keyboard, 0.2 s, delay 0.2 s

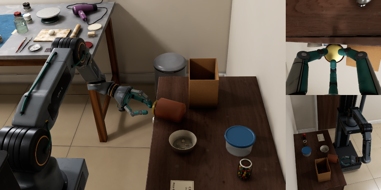R -50 892 1068, 86 26 -44, 51 -48 71, 31, tips 0 -25 144, 20 11 144, -20 11 144. Camera 921, -5 61 79, 100 8 0

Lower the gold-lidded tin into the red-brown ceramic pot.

> d9 r1 s3 z12
